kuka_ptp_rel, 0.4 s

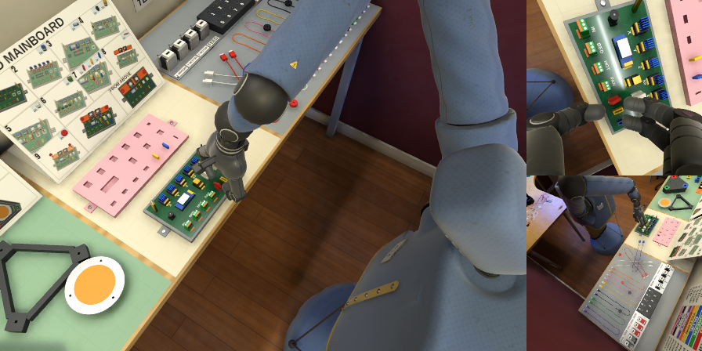R joints 144 18 -122 130 -51 21 -141, 574 -7 786, 18 2 -98, 91 -37 16, 25, tips 0 -24 158, 15 23 160, -15 23 160. Torso joints 320. Base. Camera 233 352 1618, 27 -44 -85, -83 -56 3

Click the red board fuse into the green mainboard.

PTP_REL {A1 -0.80, A2 -2.52, A3 1.63, A4 -3.02, A5 -4.56, A6 5.73, A7 30.03}
GRIP(19.9)
SET_thumb({thumb_x 0.0, thumb_y 2.0, thumb_z -0.5})
SET_index({index_x 0.0, index_y -2.2, index_z -0.1})
SET_middle({middle_x 0.0, middle_y -1.6, middle_z -0.5})
